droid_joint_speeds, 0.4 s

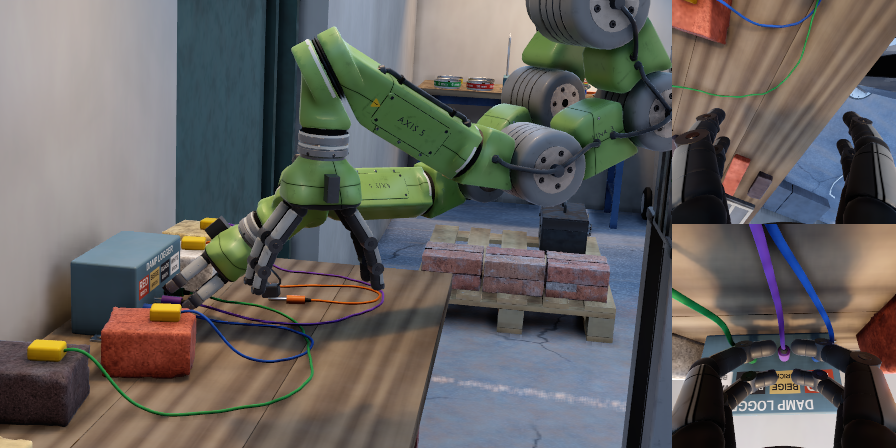R joints -41 16 25 52 126 68 122, 633 127 46, 74 0 -67, 0 100 0, 13, tips 18 -15 131, 18 15 131, -18 15 131, -18 -15 131. L joints 30 -37 91 65 108 164 105, 383 366 166, 3 -1 -100, -88 -47 -2, 126, tips 18 74 147, 18 -74 147, -18 -74 147, -18 74 147. Torso joints 739. Base. Camera 169 1551 516, 16 -96 -23, -98 -17 4

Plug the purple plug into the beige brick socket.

[-0.01, 0.00, 0.01, 0.01, -0.01, 0.01, 0.00, 1.00, 0.000, 0.018, -0.008, 0.000, -0.025, -0.010, 0.000, -0.025, -0.013, 0.000, 0.025, -0.010, 0.00, 0.00, 0.00, 0.00, 0.00, 0.00, 0.00, 0.00, 0.000, 0.000, 0.000, 0.000, 0.000, 0.000, 0.000, 0.000, 0.000, 0.000, 0.000, 0.000, 0.000, 0.000, 0.000, 0.000]
